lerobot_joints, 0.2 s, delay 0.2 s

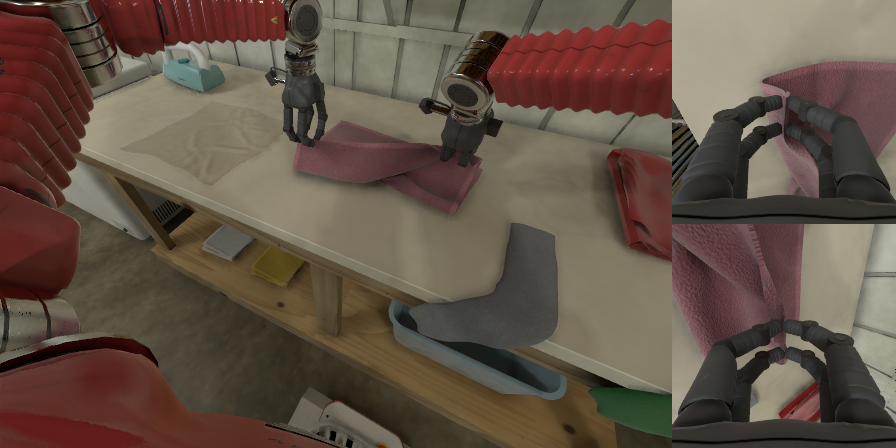R joints 112 1 -115 72 79 -66 85, 686 27 104, 57 -9 -82, 81 -13 57, 0, tips 19 -8 143, 18 7 143, -18 8 143, -18 -7 143. L joints 113 47 -115 77 -75 82 22, 600 362 86, 0 0 -100, 100 -7 0, 2, tips 18 10 144, 18 -8 143, -18 -8 143, -18 9 144. Torso joints 399. Camera 110 36 440, 59 30 -75, 46 -89 0
{"right_j1.pos": 112.1, "right_j2.pos": 1.0, "right_j3.pos": -115.5, "right_j4.pos": 71.6, "right_j5.pos": 79.0, "right_j6.pos": -65.8, "right_j7.pos": 85.2, "right_grip.pos": 0, "right_thumb_x.pos": 18.6, "right_thumb_y.pos": -8.2, "right_thumb_z.pos": 143.1, "right_index_x.pos": 18.4, "right_index_y.pos": 6.7, "right_index_z.pos": 142.6, "right_middle_x.pos": -18.4, "right_middle_y.pos": 7.9, "right_middle_z.pos": 143.2, "right_ring_x.pos": -18.4, "right_ring_y.pos": -6.6, "right_ring_z.pos": 143.0, "left_j1.pos": 113.2, "left_j2.pos": 46.6, "left_j3.pos": -114.8, "left_j4.pos": 76.6, "left_j5.pos": -74.8, "left_j6.pos": 82.3, "left_j7.pos": 22.4, "left_grip.pos": 1, "left_thumb_x.pos": 18.4, "left_thumb_y.pos": 9.6, "left_thumb_z.pos": 143.6, "left_index_x.pos": 18.4, "left_index_y.pos": -8.0, "left_index_z.pos": 143.1, "left_middle_x.pos": -18.4, "left_middle_y.pos": -8.3, "left_middle_z.pos": 143.3, "left_ring_x.pos": -18.4, "left_ring_y.pos": 8.9, "left_ring_z.pos": 143.5, "t1.pos": 398.6}

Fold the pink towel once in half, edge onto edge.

{"right_j1.pos": 112.4, "right_j2.pos": 1.1, "right_j3.pos": -114.8, "right_j4.pos": 71.3, "right_j5.pos": 80.2, "right_j6.pos": -66.5, "right_j7.pos": 84.0, "right_grip.pos": 0, "right_thumb_x.pos": 18.5, "right_thumb_y.pos": 16.2, "right_thumb_z.pos": 128.1, "right_index_x.pos": 18.4, "right_index_y.pos": -27.3, "right_index_z.pos": 118.5, "right_middle_x.pos": -18.4, "right_middle_y.pos": -27.7, "right_middle_z.pos": 118.2, "right_ring_x.pos": -18.4, "right_ring_y.pos": 28.3, "right_ring_z.pos": 117.9, "left_j1.pos": 113.5, "left_j2.pos": 46.2, "left_j3.pos": -114.5, "left_j4.pos": 75.6, "left_j5.pos": -74.7, "left_j6.pos": 83.1, "left_j7.pos": 21.3, "left_grip.pos": 0, "left_thumb_x.pos": 18.3, "left_thumb_y.pos": -14.4, "left_thumb_z.pos": 129.1, "left_index_x.pos": 18.4, "left_index_y.pos": 27.2, "left_index_z.pos": 118.8, "left_middle_x.pos": -18.4, "left_middle_y.pos": 28.0, "left_middle_z.pos": 117.9, "left_ring_x.pos": -18.4, "left_ring_y.pos": -27.7, "left_ring_z.pos": 118.3, "t1.pos": 398.5}
